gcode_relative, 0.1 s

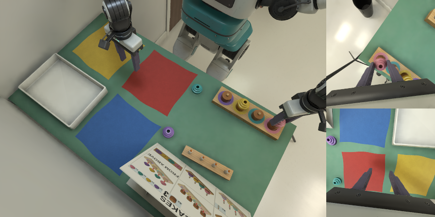R 476 -105 915, 0 0 -100, 0 -100 0, 64. L 278 484 860, 0 0 -100, 77 -64 0, 46. Base. Camera 749 289 1590, -28 -23 -93, -64 77 0

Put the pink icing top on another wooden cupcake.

T2 G91 G1 X0.6 Y0.1 Z-1.2 A0.0 B0.0 C0.0 S38.5
